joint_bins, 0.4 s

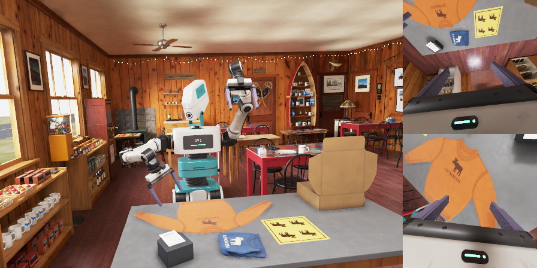R joints 79 45 -70 80 -77 93 8, 510 -204 159, -11 39 -91, 44 -80 -40, 128. L joints 143 15 -94 40 -78 106 -155, 551 199 621, 53 0 -85, 0 100 0, 128. Torso joints 357. Base. Camera 1890 -195 672, -98 12 -13, 13 99 -4

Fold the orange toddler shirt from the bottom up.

168 89 76 110 118 120 200 255 128 129 128 130 128 128 129 255 129 128 128 128
